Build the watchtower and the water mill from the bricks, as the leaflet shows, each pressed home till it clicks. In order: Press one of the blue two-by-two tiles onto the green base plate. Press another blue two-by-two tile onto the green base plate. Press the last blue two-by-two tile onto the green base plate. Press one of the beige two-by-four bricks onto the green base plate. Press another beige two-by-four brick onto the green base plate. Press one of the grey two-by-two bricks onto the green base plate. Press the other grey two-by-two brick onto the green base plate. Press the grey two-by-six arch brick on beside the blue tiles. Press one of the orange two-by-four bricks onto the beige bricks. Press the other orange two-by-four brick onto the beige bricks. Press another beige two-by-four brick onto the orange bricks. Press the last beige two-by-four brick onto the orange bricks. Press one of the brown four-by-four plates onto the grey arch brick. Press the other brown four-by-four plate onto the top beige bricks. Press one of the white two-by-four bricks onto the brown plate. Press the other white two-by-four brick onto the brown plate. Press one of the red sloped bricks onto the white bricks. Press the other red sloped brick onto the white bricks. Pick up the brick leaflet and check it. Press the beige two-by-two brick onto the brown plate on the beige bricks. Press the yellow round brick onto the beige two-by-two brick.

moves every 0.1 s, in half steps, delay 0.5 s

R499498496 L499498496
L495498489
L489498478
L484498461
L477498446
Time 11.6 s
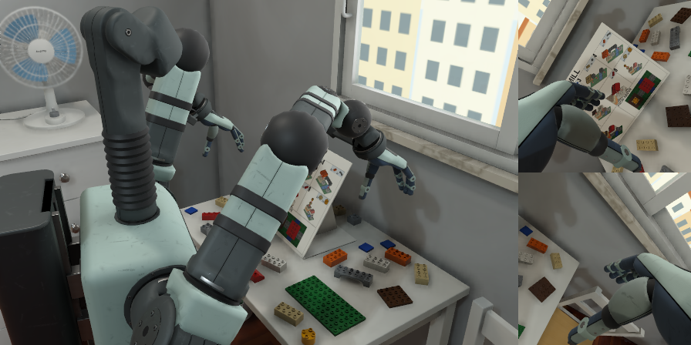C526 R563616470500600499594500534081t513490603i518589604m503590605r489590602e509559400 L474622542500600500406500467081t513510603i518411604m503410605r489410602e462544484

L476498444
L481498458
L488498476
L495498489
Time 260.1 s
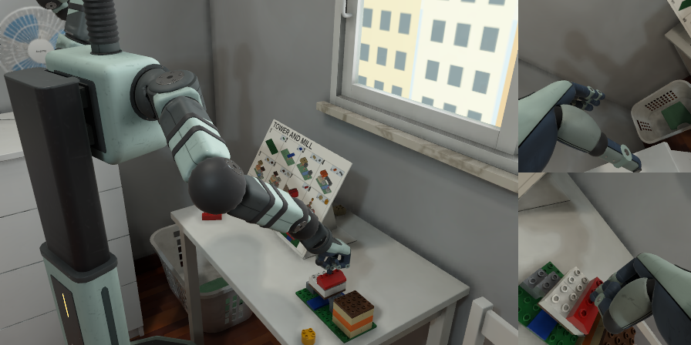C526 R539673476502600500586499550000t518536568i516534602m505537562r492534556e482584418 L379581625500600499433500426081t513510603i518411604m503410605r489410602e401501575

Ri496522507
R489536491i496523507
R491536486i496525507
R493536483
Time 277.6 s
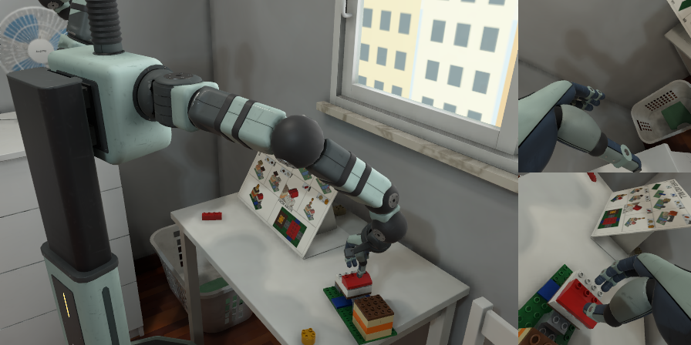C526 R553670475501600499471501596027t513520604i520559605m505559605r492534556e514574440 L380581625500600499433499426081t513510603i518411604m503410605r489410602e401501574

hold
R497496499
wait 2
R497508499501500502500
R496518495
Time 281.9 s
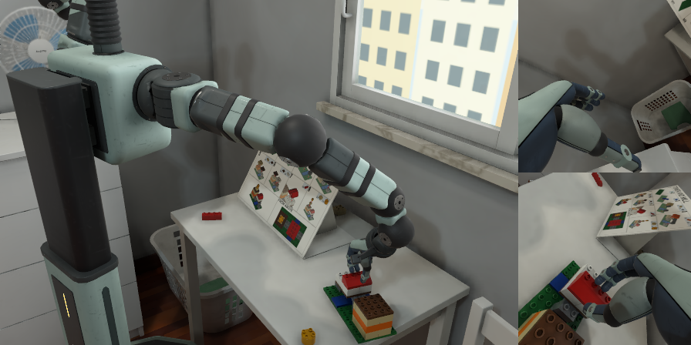C526 R554670470500600500470500595027t513520604i520559605m505559605r492534555e515574441 L380581625500600499433499426081t513510603i518411604m503410605r489410602e401501574

R499518496m500502501
Ri500503502
R500518494m500504502
Ri500505502
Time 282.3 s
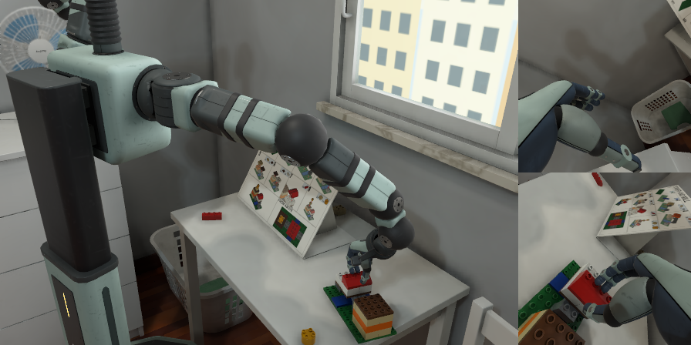C526 R554672471500600501469499595026t513520604i520558605m505558604r492534555e516575442 L379581625500600499433499426081t513510603i518411604m503410605r489410602e401501575

Rm500505502
Rt500499500i501507502m500506502
R500508494t500496500i501512502m500510502
R500496494t500492500i501517502m501516502
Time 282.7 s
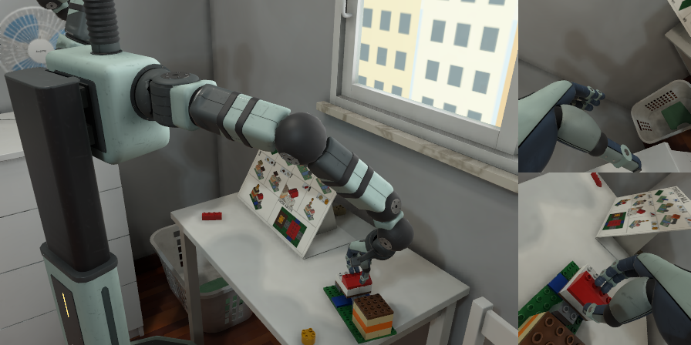C526 R554672472499600502469498595024t513519604i520556604m505557604r492534555e516575442 L379581625500600499433499426081t513510603i518411604m503410605r489410602e401501575

R499490496t500489500i501521500m501519501
R496482501t500488500i500517498m501520499
R485476513499498498500t500488500i499508499m500509499
R470474530499496498500t500488500i499505500m499505499
R448486554500490500500t500488500i500505501m499504500
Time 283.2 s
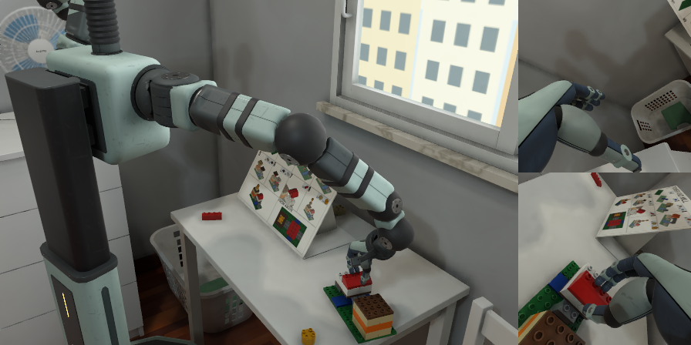C526 R554671471499600501470499595035t513516604i520564606m505564606r492534555e516575442 L380581625500600499433499426081t513510603i518411604m503410605r489410602e401501574

R430502576500482500500i500504500
R421512590500474500500
R416514593500470500500
R416514593500470500500
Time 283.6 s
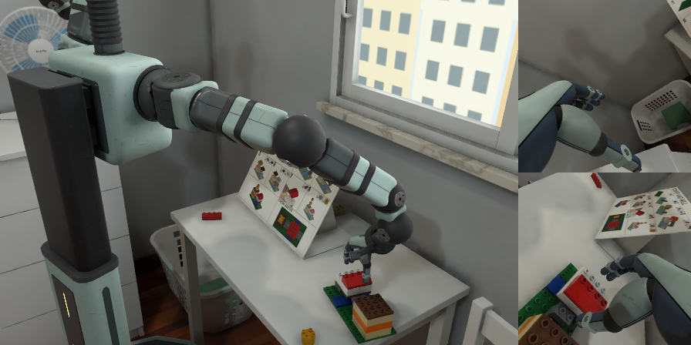C526 R552668474500600500468500595066t513502605i520580605m506581605r492534555e513574438 L380581625500600499433499426081t513510603i518411604m503410605r489410602e401501574

R416514593500468500500
R413514592500466500500
R413514592500464500500
R414514594502462499500
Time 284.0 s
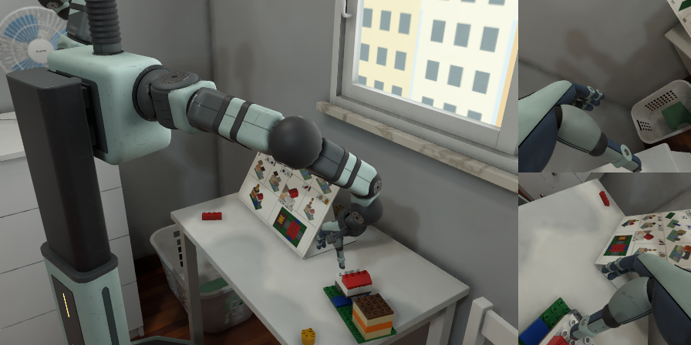C526 R536670492500600500452500588078t512494605i520584605m505585605r492534555e514574439 L380581625500600499433499426081t513510603i518411604m503410605r489410602e401501574

R414516594502462499500e538512608
R414516594500462500500e527518613
R415514591500462500500
R417514591500462500500
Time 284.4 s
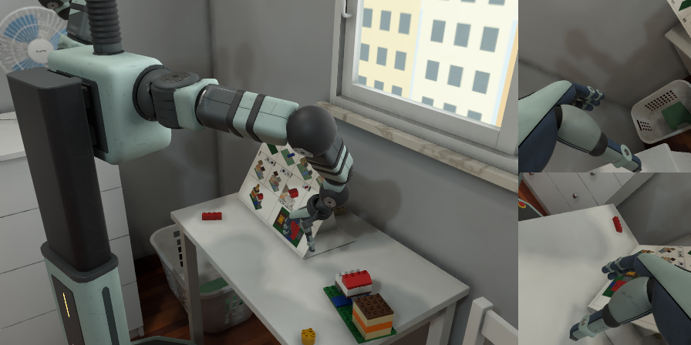C526 R518673512500600499431501573078t513494605i520584605m505585605r492534555e523573453 L380581625500600499433499426081t513510603i518411604m503410605r489410602e401501574

R416516593500462500500
R414516594502462499500
R416516593502464499500e466528632
R416514593500466500500e451528626
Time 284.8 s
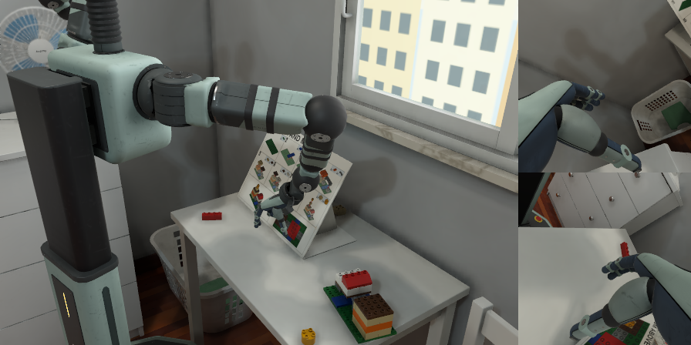C526 R501677533500600499413500550078t513494605i520584605m505585605r492534555e530576478 L380581625500600499433499426081t513510603i518411604m503410605r489410602e401500575

R415514591500468500500e439526620
R417514589500472500500e426524613
R420514588500474500500e417524603
R433512573502480499500
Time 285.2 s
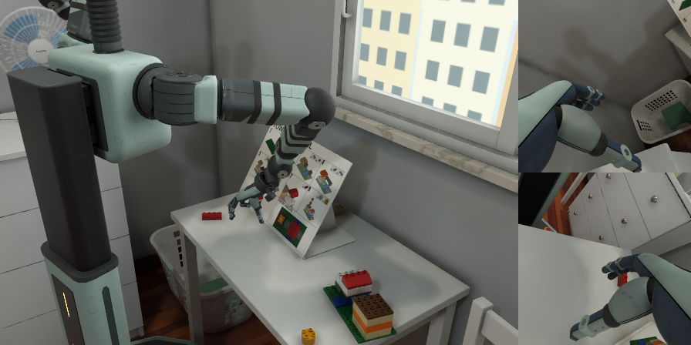C526 R483681554500600500403500524078t513494605i520584605m505585605r492534555e526581508 L380581625500600499433499426081t513510603i518411604m503410605r489410602e401501574

R450508553501486497500
R471504528
hold
R501500497
